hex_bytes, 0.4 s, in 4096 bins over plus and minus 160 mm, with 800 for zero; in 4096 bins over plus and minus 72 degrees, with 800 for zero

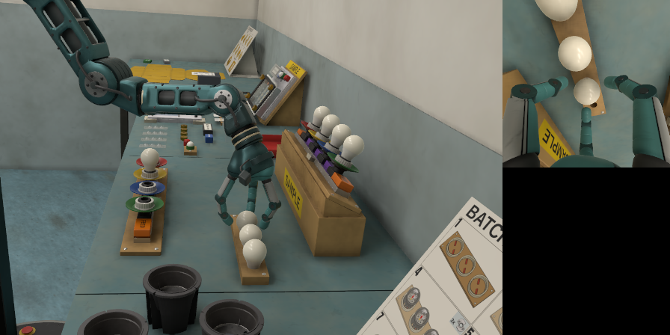R 26 456 949, 1 100 0, -79 1 61, 65, tips 0 -41 152, 35 20 153, -35 20 153. Base. Camera 1318, 2 34 94, 100 -7 0

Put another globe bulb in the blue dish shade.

800800800800800800BCC8008AD8007577A78008A77A3800800800800
